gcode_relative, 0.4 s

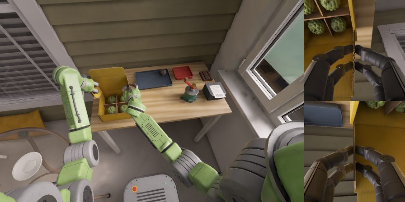R 637 42 192, 90 11 -43, -15 99 -4, 0, tips 18 -6 147, 18 7 147, -18 7 147, -18 -7 145. L 640 253 217, 48 -3 -88, 15 99 5, 0, tips 18 6 146, 18 -8 146, -18 -7 147, -18 6 146. Base. Camera 102 -10 811, 56 -9 -82, -15 -99 0

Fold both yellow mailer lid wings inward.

T1 G91 G1 X-7.6 Y12.8 Z-7.0 A4.5 B-3.8 C-12.4 S0.0
T2 G91 G1 X-8.9 Y-10.7 Z-7.3 A-4.6 B-3.7 C12.0 S0.0
T2 M100 (ring) 0.0 1.1 1.2
